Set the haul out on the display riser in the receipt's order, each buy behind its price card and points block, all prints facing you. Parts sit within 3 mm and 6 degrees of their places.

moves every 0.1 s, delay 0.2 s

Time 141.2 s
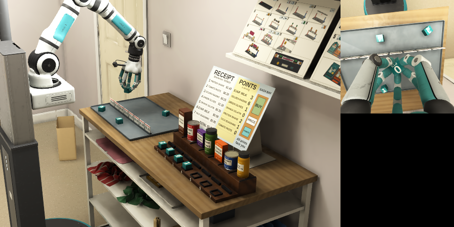C522 R445709877478598496551515584028t500477647i521493646m511518646r488518646l480494646e392583837

R519489452499506500500
R516492460499505500500i487503494m498488495r501491497
R513495466499504500500
R511499473500504500500t500510496i488503495m500489496r499492498l509502496
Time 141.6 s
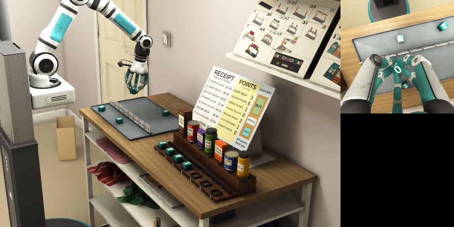C522 R454704856478597498559515579028t500477647i521493646m511518646r488518646l480494646e393581828

R508501480500503500500t500508496i490502495m501491497r498494498l507502496
R503501490
R500500497r499494498
Rt500509496l508502497
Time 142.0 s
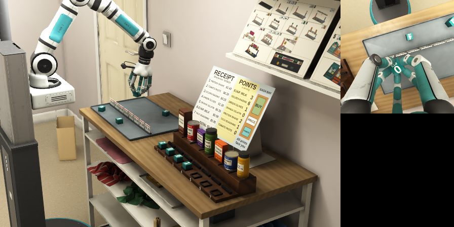C522 R458704848477597499563516576029t500476647i521493646m511518646r487518646l479493646e395581824

hold
hold
hold
B500497500
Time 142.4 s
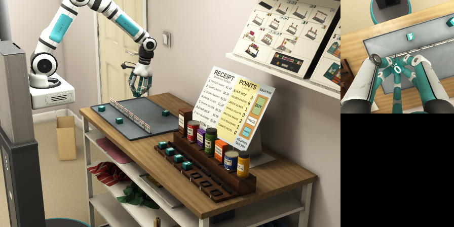C522 R458704848478597498563516576029t500477647i521493646m511518646r487518646l479493647e395581825

B500488500
B500476500
B500464501
B501454501
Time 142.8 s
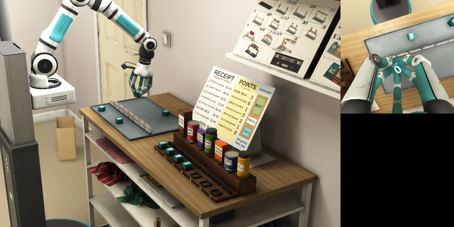C522 R460704844478597498563516576029t500477647i521493646m511518646r487518646l479493647e397581820

B501446500
B500440500
B500438500
B501438500
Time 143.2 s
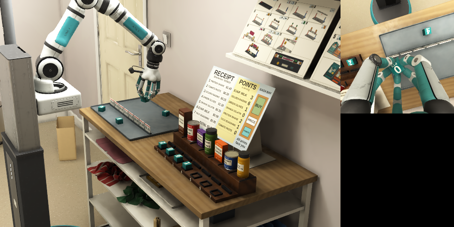C522 R472705824478597498562516576029t500477647i521493646m511518646r487518646l479493647e409581800

B501441500
B500446500
Ri490501495r499495498l508501496 B500453500
R498499500 B500463500
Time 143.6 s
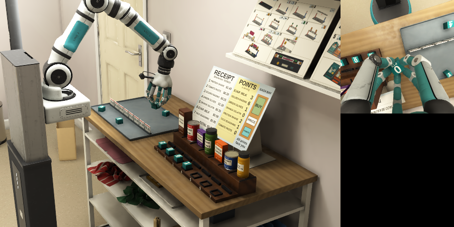C522 R485705801477597498562516577029t500477647i521493646m511518646r487518646l479493647e422581778

B500475500
B500487500
hold
hold
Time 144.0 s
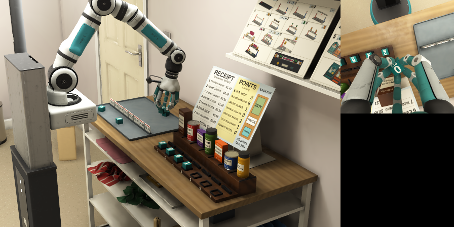C522 R491705790477597499562516577029t500476647i521493646m512518646r487518646l480493646e428581767

hold
hold
R500499497
R503499490500501500500
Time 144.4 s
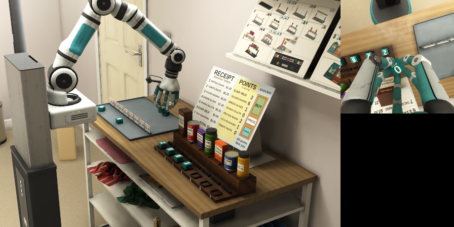C522 R491704791478597498562516577029t500476647i521493646m512518646r487518646l480493646e428581768

R507498481500503500500
R511500471500504500500
R514503463500505500500
R518505454500506500500
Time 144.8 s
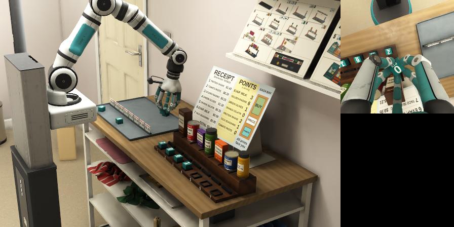C522 R494704783477597499565516574029t500476647i521493646m512518646r487518646l480493646e430581765

R521507447500507500500
R523510443500507500500
R524511442500508500500t499510496i488502495r500494498l509502496
R523513441499508500500t499511495i487502494m500489495r501492497l510502495
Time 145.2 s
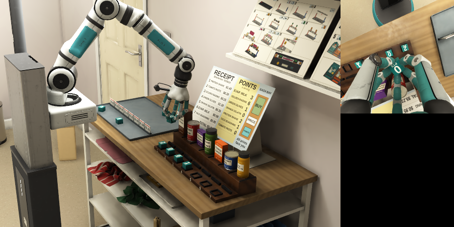C522 R504708761477597502572516567029t500476647i521493646m512518646r487518646l480493646e437586756

R523515442499508500500t499512495i486502494m499488495r501491497l511502495
R523518443500508500500t499512494i486502493
R522520444500507500500t499512494
R520523447499507500500t499512494
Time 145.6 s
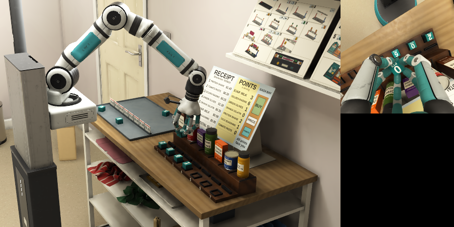C522 R515715736476597505580516558028t500477647i521492646m512518646r488518646l480493646e447595745

R519526452499507500500
R516527460499506500500
R512528468499504499500
R508527478499503499500
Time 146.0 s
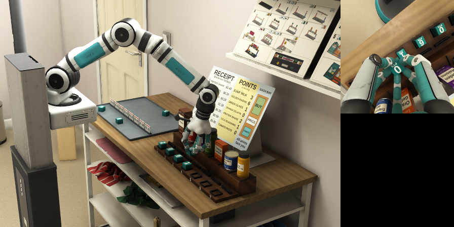C522 R523726715476597508585518549028t500477647i521493646m512518646r487518646l480493646e457609733

R505524487
R503519494t499510495i488502494m501490497r499494498l509501496
R500514498t499509496i490501495m501492497r499495498l508501496
R499507499
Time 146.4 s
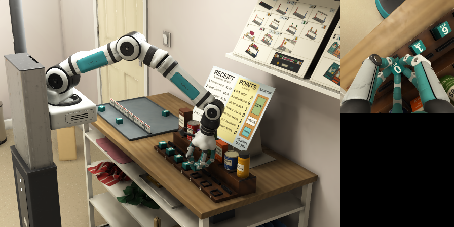C522 R527737707476597508587518547028t500477647i521493646m512518646r487518646l480493646e461619729

hold
hold
R499498501
R499498501500501500500
hold
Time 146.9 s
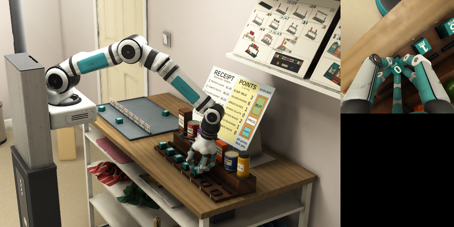C522 R527740707477597508587517547029t500477647i521492646m512518646r487518646l480493646e462621729

R498499501500500497500
R496500501499499493500
R495501501499500492500
R497502501500500495500
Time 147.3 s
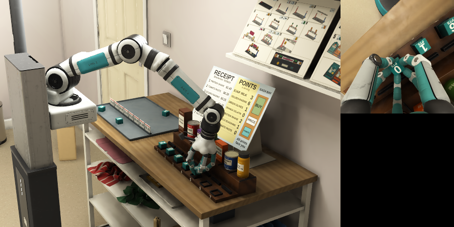C522 R527740707480598508587515546029t500477647i521492646m512518646r487518646l480493646e460618729

R499503501500500498500
R499504501500500499500
R498505501
R498505500
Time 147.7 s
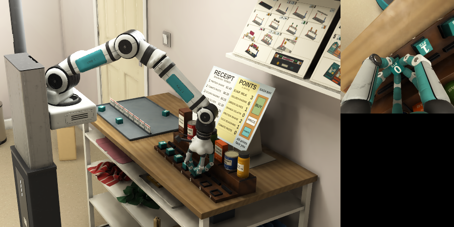C522 R526741708486599507588509546029t500477647i521492646m512518646r487518646l480493646e459616729

R499504500
hold
Rt499510495i488502495m500491497r500494498l509501496
Rt499511495i487502494m499489496r501493498l510502496
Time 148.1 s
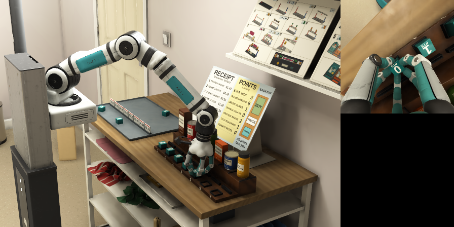C522 R526743708486599507588509546029t500477647i521492646m512518646r487518646l480493646e460617729

Rt499512495i486503494r501491497l511502495
Rt500506498i493501497m499494498r501496499l506501498
Rt500499500i500499500m500500499r500500499l500499500
Ri501500500m500501500r499501500l499500500
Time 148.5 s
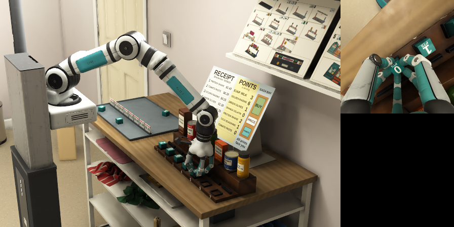C522 R526743708486599507588509546029t500477647i522493646m512518646r488518646l480493646e460617729

Rt500499500i501500500m501501500
R498499501t500499500i501500500r498501500l499500500
R498498501i501499500m502501500l499499500
R498493501t500495500i504498500m504504500r496504500l495498500
R498485501t500492500i508497500m507507500r494507501l489496500
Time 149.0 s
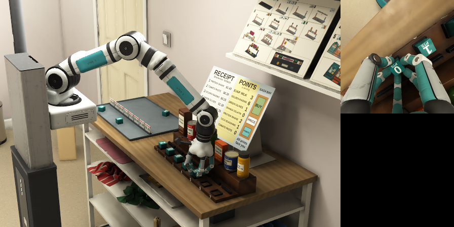C522 R526743708486599507588509546032t500474647i524492646m512520646r487520646l478493646e460617729

R496479505t500492500i509497500m507508500r494508501
R493478511500499500500
R487481521500498499500r498503500
R480484531500497499500i501500500
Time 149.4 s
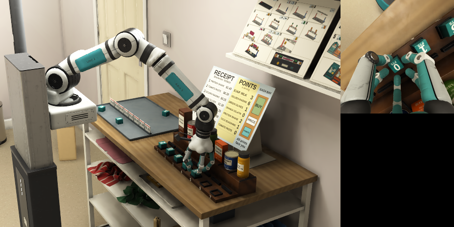C522 R525737709486599507588509546049t500467647i531490646m519526646r481526647l469490646e457611731

R474488540500496499500
R470491548500495499500
R467493553500495499500
R465495555500495499500
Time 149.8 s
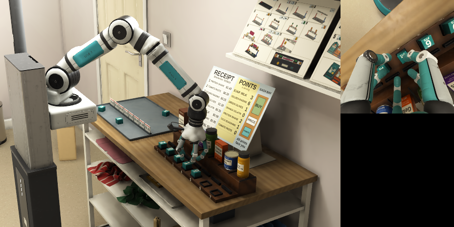C522 R516731724488599506586508551053t500466647i533489646m520528646r480528646l467489647e450598739

R465497555501495499500
R465498555501495499500
R465498555501495499500
R465499555501495499500
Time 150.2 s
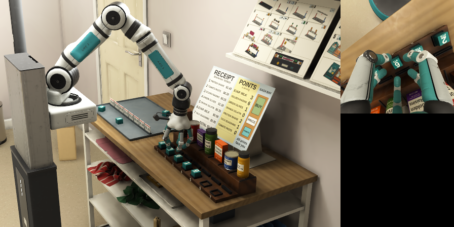C522 R501730748489599505582506557053t500466647i533489646m520528646r480528646l467489647e441589751

R466499555500495499500
R466500555500495499500
R465500555501495499500
R465500555501495499500
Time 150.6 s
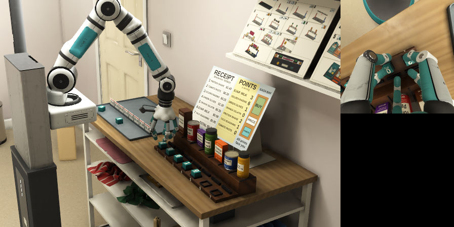C522 R486730773491600504577505564053t500466647i533489646m520528646r480528646l467489647e433583763

R466501555501495499500
R467501555501495499500
R466501554501495499500
R466501554501495500500
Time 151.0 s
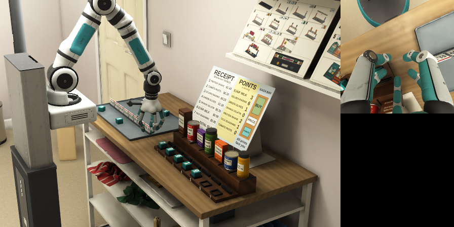C522 R470730797493600503572503569053t500466647i533489646m520528646r480528646l467489647e425581774

R466501555501495500500
R466501556501495499500
R466501555501495499500
R467501555501495499500
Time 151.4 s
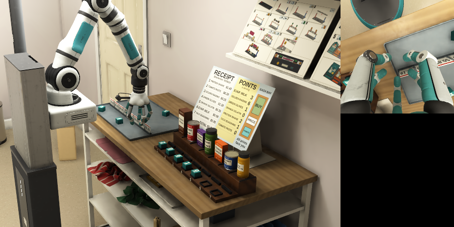C522 R455731821494600502566502575053t500466647i533489646m520528646r480528646l467489647e418582786

R467502555501495499500
R467502555501495500500
R467502556501494500500
R466502556500494499500
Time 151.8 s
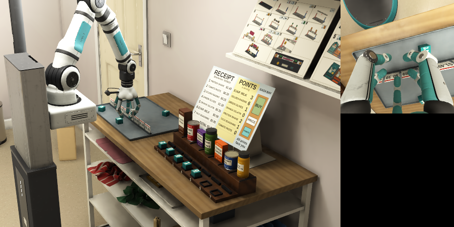C522 R440732846497600502561501580053t500466647i533489646m520528646r480528646l467489647e411585798

R466502555500495499500
R466502555501495500500
R467503554501495500500
R469503551500495499500
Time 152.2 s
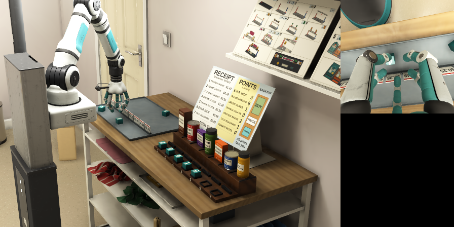C522 R425733870498600500554501584053t500466647i533489646m520528646r480528646l467489647e404592811

R471503547500496499500
R474503541501496500500
R478503534501496500500
R483503527
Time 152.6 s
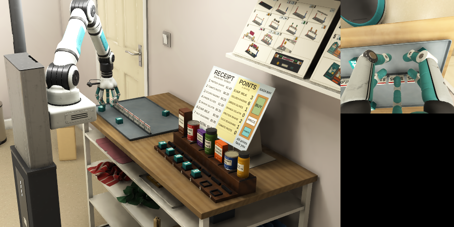C522 R411735893499600500548501588053t500466647i533489646m520528646r480528646l467489647e397602822

R487505520501498499500
R492507512
R495506505
R498502501
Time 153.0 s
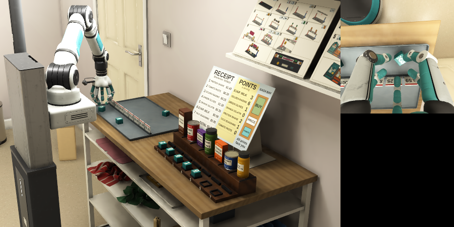C522 R404738904500600500544500590053t500466647i533489646m520528646r480528646l467489647e394609827

hold
hold
R500499498
R500502498t500505499i497501500m499498500r502497500l503501500
